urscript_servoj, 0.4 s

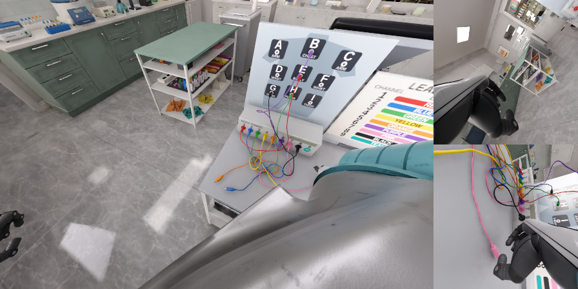R joints -53 1 51 120 43 -32 -45, 83 -568 27, -7 -52 -85, 99 -14 0, 13, tips 17 28 106, 17 67 107, 7 43 74. L joints -9 21 29 128 63 -61 -45, 429 338 182, 55 -6 -83, -71 50 -50, 13, tips 18 -27 107, 17 -67 108, 7 -43 74. Torso joints 349. Base. Head -33 52. Camera 117 -41 597, 51 -34 -79, -55 -84 0
servoj([-0.9249, 0.0165, 0.8950, 2.1001, 0.7458, -0.5573, -0.7900]) # right
rq_move(222) # right
set_thumb([0.017, 0.028, 0.106]) # right
set_index([0.017, 0.067, 0.107]) # right
set_middle([0.007, 0.043, 0.074]) # right
servoj([-0.1546, 0.3584, 0.5077, 2.2344, 1.1050, -1.0604, -0.7923]) # left
rq_move(222) # left
set_thumb([0.018, -0.027, 0.107]) # left
set_index([0.017, -0.067, 0.108]) # left
set_middle([0.007, -0.043, 0.074]) # left
set_torso([0.349])
set_base([0.000, 0.000, 0.0000])
set_head([-0.5809, 0.9079])

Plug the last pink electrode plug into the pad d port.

servoj([-0.8867, 0.0318, 0.8369, 1.9956, 0.7346, -0.4780, -0.8319]) # right
rq_move(221) # right
set_thumb([0.018, 0.027, 0.106]) # right
set_index([0.018, 0.067, 0.107]) # right
set_middle([0.007, 0.044, 0.074]) # right
servoj([-0.1544, 0.3581, 0.5067, 2.2355, 1.1032, -1.0605, -0.7910]) # left
set_base([0.000, 0.000, -0.0001])
set_head([-0.5792, 0.9079])
